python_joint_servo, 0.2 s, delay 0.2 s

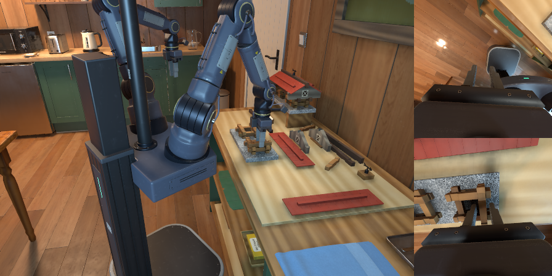R joints -31 39 -38 119 5 29 25, 391 -202 78, 0 0 -100, -50 -87 0, 29. L joints 20 -7 9 114 -20 70 -5, 317 327 283, 0 0 -100, 0 -100 0, 29. Torso joints 539. Base. Camera -418 -873 610, 55 71 -44, 78 -62 -1
right.servo_j([-0.546, 0.676, -0.664, 2.079, 0.092, 0.501, 0.437])
right.gripper.move(0.029)
left.servo_j([0.343, -0.122, 0.155, 1.982, -0.345, 1.230, -0.082])
left.gripper.move(0.029)
torso.move(0.539)
base.move(0.000, 0.000, 0.000)

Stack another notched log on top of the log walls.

right.servo_j([-0.574, 0.637, -0.690, 2.076, 0.069, 0.540, 0.438])
right.gripper.move(0.034)
left.servo_j([0.343, -0.124, 0.155, 1.983, -0.345, 1.230, -0.083])
